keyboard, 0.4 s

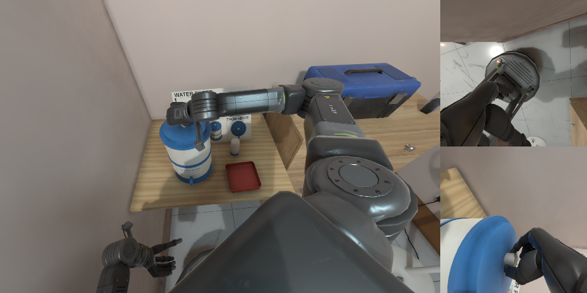R -139 423 476, 2 76 65, -100 0 2, 13, tips 16 27 124, 15 65 126, 6 44 74, -10 40 66, -21 39 59. L -174 752 103, 80 50 32, 34 -83 44, 96, tips 15 12 123, 21 -106 124, 4 -106 125, -13 -107 122, -28 -104 102. Base. Head -39 50. Camera 733, 0 76 65, 100 0 0

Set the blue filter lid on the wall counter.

R> r8 x13 thumb 2 16 -6 index 3 -14 -7 middle 0 0 -4 ring 0 0 -4 little 1 1 -3
